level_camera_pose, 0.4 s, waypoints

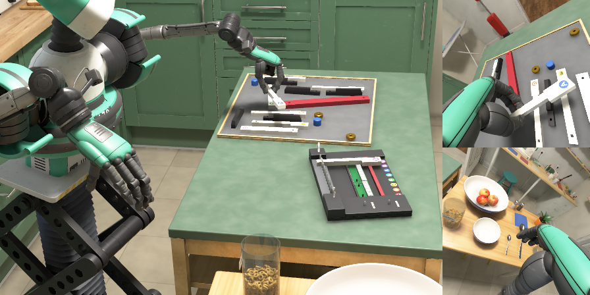R -207 645 1098, 1 100 0, 89 -1 -45, 96, tips 15 -12 123, 21 106 124, 4 106 125, -13 107 122, -28 104 102. L 101 826 1955, 1 100 0, -97 1 -26, 7, tips 15 -37 124, 24 -60 125, 6 -60 125, -10 -43 56, -22 -42 51. Base. Camera 915, -2 46 89, 100 4 0
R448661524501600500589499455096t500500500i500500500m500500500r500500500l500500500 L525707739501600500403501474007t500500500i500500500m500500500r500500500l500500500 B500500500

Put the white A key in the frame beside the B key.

L539706707503600500424502435000t502483494i498508497m500508496
